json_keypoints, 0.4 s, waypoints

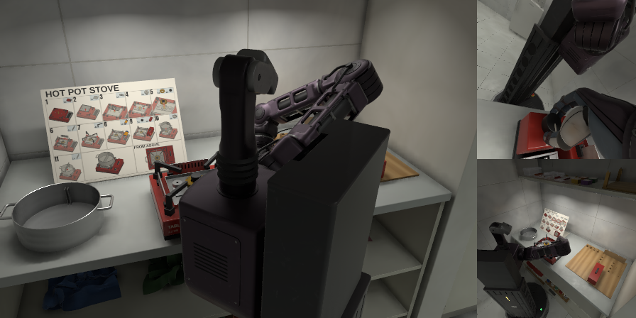R 172 -317 75, -3 2 -100, -31 95 3, 27, tips 12 18 104, 20 58 106, 6 58 106, -8 35 52, -18 34 47. Base. Camera -246 460 643, 47 -74 -47, -84 -54 1
{"arm": {"points": [176.3, -319.6, 194.4, 179.7, -338.9, 73.7, 165.0, -294.4, 75.3], "thumb": [11.7, 18.5, 104.5], "index": [20.3, 58.1, 105.7], "middle": [5.5, 57.7, 105.6], "ring": [-8.1, 34.6, 52.3], "little": [-17.5, 33.8, 47.3]}, "base": [0.0, 0.0, 0.000]}

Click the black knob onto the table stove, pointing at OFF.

{"arm": {"points": [176.2, -319.9, 194.5, 181.8, -345.7, 73.6, 162.8, -288.3, 75.6], "thumb": [12.7, 13.7, 104.5], "index": [20.3, 65.9, 105.6], "middle": [5.5, 65.8, 105.6], "ring": [-8.1, 34.5, 54.3], "little": [-17.5, 33.8, 48.3]}, "base": [-0.1, -0.2, -0.001]}
